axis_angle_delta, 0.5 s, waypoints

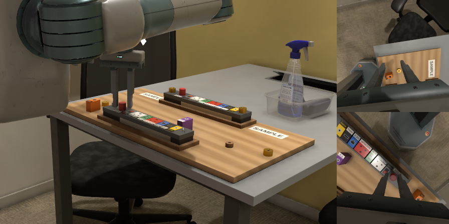R 443 189 78, 0 0 -100, -66 75 0, 34. L 451 460 165, 0 0 -100, 99 11 0, 56. Camera -299 -988 497, 59 75 -30, 79 -61 2

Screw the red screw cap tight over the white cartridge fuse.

right position: 0.0 0.0 0.0; rotation: 0.00 0.00 1.00 73.7
left position: 0.0 0.0 0.0
